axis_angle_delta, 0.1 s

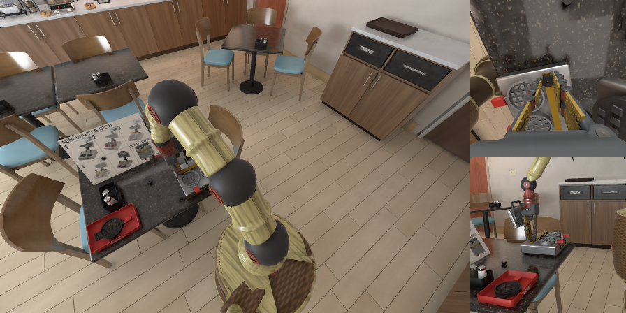R 633 -6 868, 0 0 -100, 93 -36 0, 24. Camera 31 139 1732, 41 -42 -81, -71 -70 0

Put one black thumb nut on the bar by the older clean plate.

position: 0.0 0.0 -0.1; rotation: 0.01 -0.01 -1.00 25.7; gripper: 3.5
